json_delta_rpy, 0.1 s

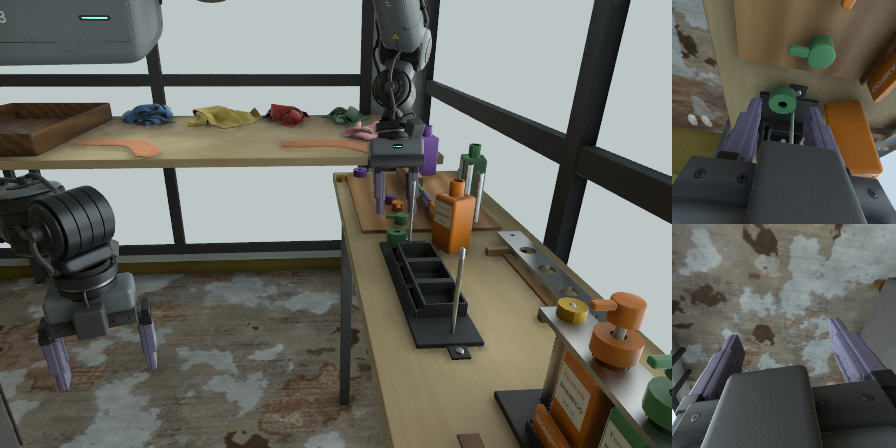R 391 24 751, 0 0 -100, 0 -100 0, 94. L 265 512 863, 33 -10 -94, 30 95 0, 48. Base. Camera 938 128 1163, -85 34 -40, 37 93 1

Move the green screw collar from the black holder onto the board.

{"left": {"position": {"x": 4.1, "y": -1.5, "z": -9.3}}}
